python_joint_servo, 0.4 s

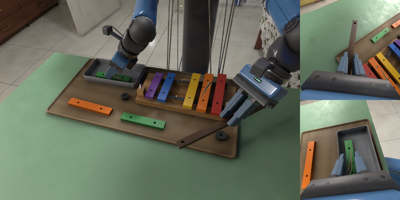R joints -5 -5 96 -38 -100 -78, 379 -324 43, -11 -61 -78, -98 18 -1, 30. L joints -6 15 82 30 -72 127, 607 48 103, 35 -52 -78, -83 -56 0, 17. Torso joints 731. Base. Camera 938 -67 515, -67 -15 -73, -14 99 -8
right.servo_j([-0.088, -0.087, 1.671, -0.657, -1.740, -1.367])
right.gripper.move(0.030)
left.servo_j([-0.113, 0.267, 1.426, 0.529, -1.256, 2.218])
left.gripper.move(0.017)
torso.move(0.731)
base.move(0.000, 0.000, 0.000)

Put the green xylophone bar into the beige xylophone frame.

right.servo_j([-0.159, -0.020, 1.813, -0.690, -1.862, -1.380])
right.gripper.move(0.042)
left.servo_j([-0.112, 0.269, 1.422, 0.530, -1.255, 2.217])
left.gripper.move(0.010)
